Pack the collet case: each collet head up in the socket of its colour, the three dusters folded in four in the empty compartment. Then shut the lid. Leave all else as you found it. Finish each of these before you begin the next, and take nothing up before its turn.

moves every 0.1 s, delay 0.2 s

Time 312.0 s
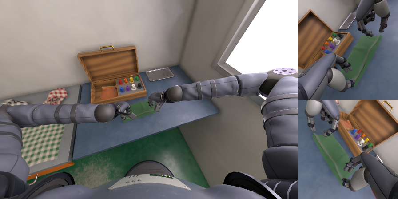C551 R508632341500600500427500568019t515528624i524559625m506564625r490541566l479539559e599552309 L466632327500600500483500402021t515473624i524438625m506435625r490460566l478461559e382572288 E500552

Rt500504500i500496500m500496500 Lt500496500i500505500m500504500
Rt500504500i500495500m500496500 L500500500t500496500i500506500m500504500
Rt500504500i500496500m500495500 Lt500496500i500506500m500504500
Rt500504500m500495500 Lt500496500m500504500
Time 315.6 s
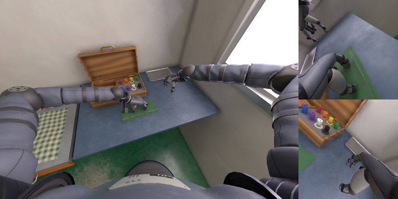C551 R535626376500600500456500590057t515511624i524583625m506583625r490541566l479539559e603548306 L484645343500600500407500464057t515490624i523417625m507417625r490460566l478461559e395567302 E500552

Lt500494500i500505500m500505500
Lm500505500
Li500505500
Lt500496500i500505500m500505500
Lt500496500i500505500
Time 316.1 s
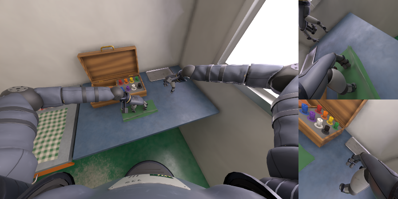C551 R535626376500600500456500590057t515511624i524583625m506583625r490541566l479539559e603548306 L484645343500600500407500464049t515485624i523421625m506422625r490460566l478461559e395567302 E500552

Lt500496500m500504500
Lt500496500i500504500m500504500
Lt500496500i500504500m500504500
Lt500496500i500504500m500504500
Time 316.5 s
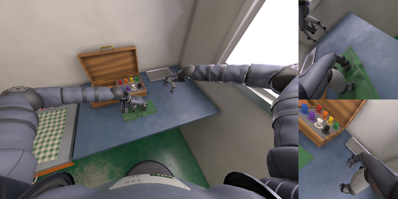C551 R535626376500600500456500590057t515511624i524583625m506583625r490541566l479539559e603548306 L484645343500600500407500464041t515482624i524426625m506426625r490460566l478461559e395567302 E500552

Lt500495500i500504500m500504500
Lt500495500i500504500m500504500
Lt500495500i500504500m500504500
Lt500495500i500504500m500504500
